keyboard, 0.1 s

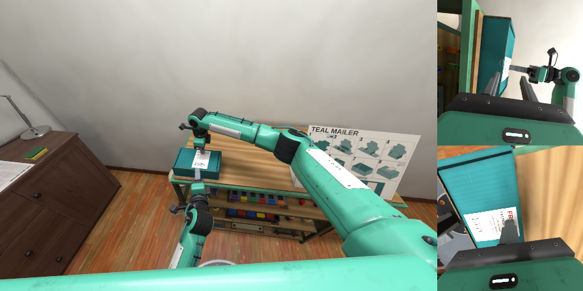R -84 562 515, 0 100 0, 12 0 99, 0. L -92 544 358, -14 19 97, 3 -98 20, 46. Base. Camera 662, 0 71 71, 100 0 0

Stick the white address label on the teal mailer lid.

R> a1 r6 s6 L> d2 r9 s19 z7
